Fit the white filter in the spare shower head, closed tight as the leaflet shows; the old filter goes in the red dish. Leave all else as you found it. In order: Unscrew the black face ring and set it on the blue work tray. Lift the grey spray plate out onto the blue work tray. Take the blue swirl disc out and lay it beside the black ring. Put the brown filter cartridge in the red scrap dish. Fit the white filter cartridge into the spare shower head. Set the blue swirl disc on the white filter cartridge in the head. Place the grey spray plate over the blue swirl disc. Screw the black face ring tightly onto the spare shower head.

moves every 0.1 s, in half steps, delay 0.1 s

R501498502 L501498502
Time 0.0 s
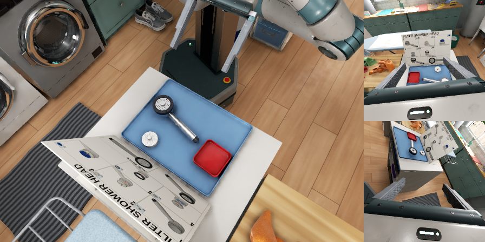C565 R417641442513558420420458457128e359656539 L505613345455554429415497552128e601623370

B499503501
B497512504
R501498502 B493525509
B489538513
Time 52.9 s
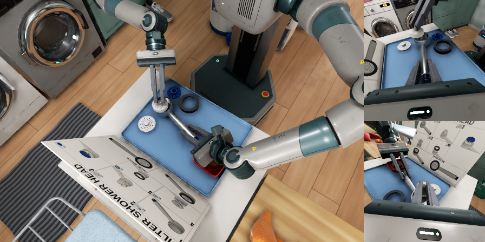C565 R474679356503547412400500496012e414660476 L496695335446558561575500566026e602613316

hold
hold
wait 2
R501504502
R501508502
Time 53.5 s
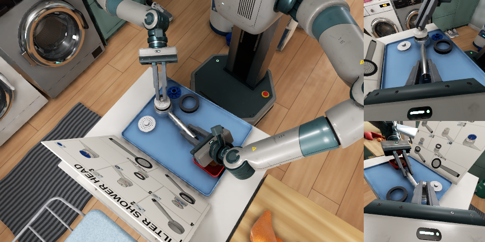C565 R475680357504547412400500496012e413661476 L496695335446558561575500566026e602613316

R501512504
R501512504
R500514502504500499500
R500516500510500500500
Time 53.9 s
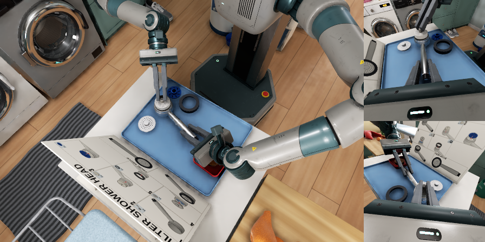C565 R475682357504547412400500495012e414663477 L496695335446558561575500566026e602613316

R500522498512500501500
R502528499510500500500e500494490
R502528500
R500524502
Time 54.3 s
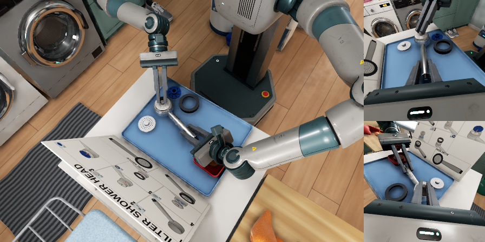C565 R475686357504553415400500495012e414662475 L496695335446558561575500566026e602613316

R500520502
R500514502
R501508502
hold
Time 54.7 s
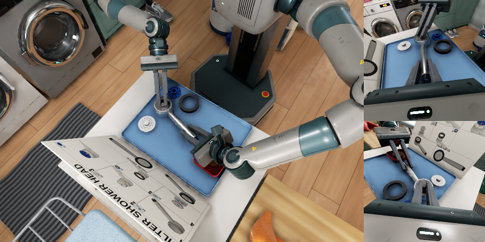C565 R475690357504553415400500496012e415664475 L496695335446558561575500566026e602613316

hold
hold
hold
hold
R500498502500500500510
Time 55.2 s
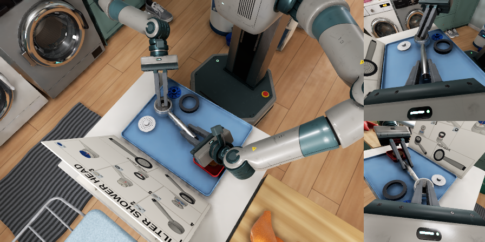C565 R475690357504553415400500496012e415664475 L496695335446558561575500566026e602613316

R500498502500500500509
hold
hold
R501490502
R501474502
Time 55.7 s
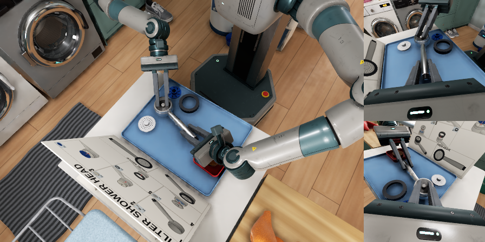C565 R475690357504553415400500496021e415664475 L496695335446558561575500566026e602613316

R504458517502494500500
R508450543508484502500e476432531
R513456575512474503514e472422557
R517474601514468503500e470422581
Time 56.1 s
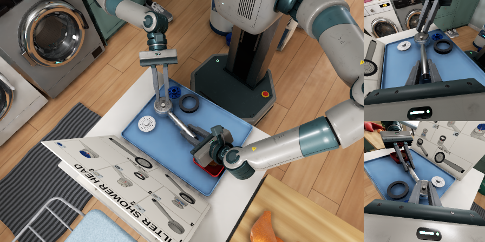C565 R476683362509556417401499489035e412655479 L496695335446557562575500566026e602613316

R520496614516464504500
R522514616516464504500
R519526601514468501500
R518532582512474501500
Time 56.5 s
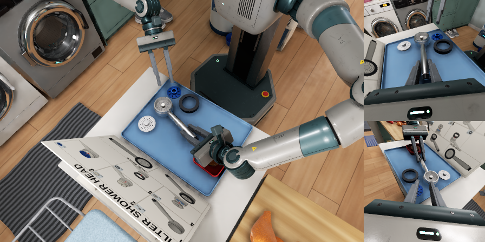C565 R479684380523562425405499470035e408647494 L496695335446558561575500566026e602613316

R512528554510480500500
R507518530
hold
hold
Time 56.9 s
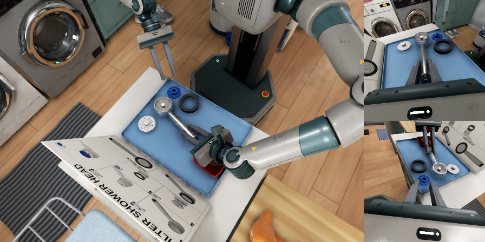C565 R480688386529566430408500462035e408646499 L496695335446558561575500566026e602613316

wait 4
R502500500
hold
hold
hold
R507506487
R513514470
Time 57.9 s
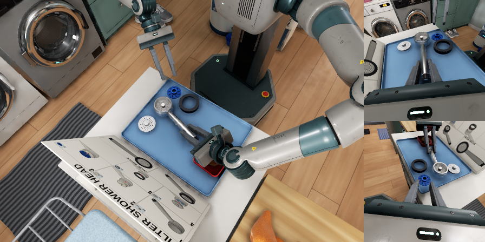C565 R480688386529566430408500462035e408647499 L495695335446558561575500566026e602613316

R522528450e509522434
R526536440e511526427
R525536448
R517528463
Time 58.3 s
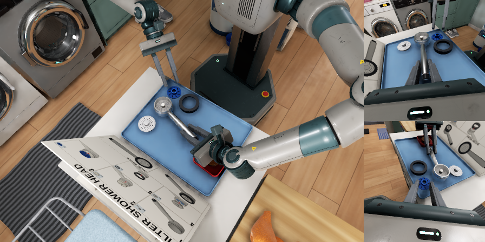C565 R484693378529566431408500462035e409651488 L495695335446558561575500566026e602613316

R508514481
hold
hold
R500498502500500500465
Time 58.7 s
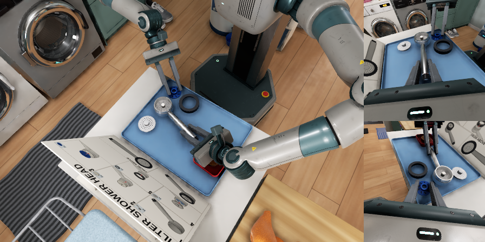C565 R485696374529566431408500462035e410652485 L495695335446558561575500566026e602613316

hold
hold
hold
R501492502
R501464502
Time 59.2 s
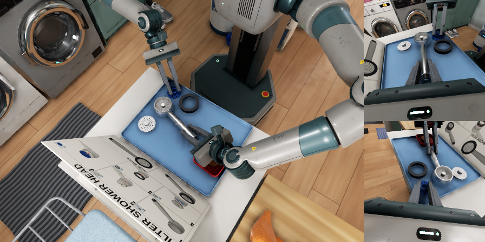C565 R485696374529566431408500462023e410652485 L495695335446558561575500566026e602613316

R500432500498504501500
R493420488494512501500
R484430474490524500500e500480482
R473454457486532497500
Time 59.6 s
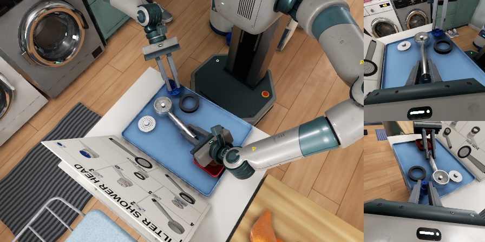C565 R485686373526565429406499465023e410647483 L495695335446558561575500566026e602613316

R466472443484536496500
R464486436484536496500
R462496435484536496500e516546457
R466504443488530497500
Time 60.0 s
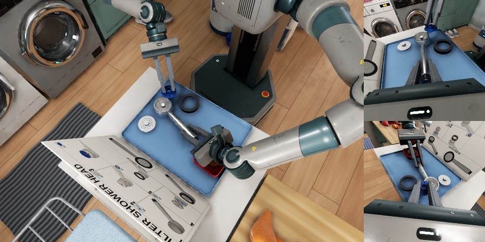C565 R479682364513559420401500484023e412652477 L495695335446558561575500566026e602613316

R474512455490520500500
R484510474494510501500
hold
hold
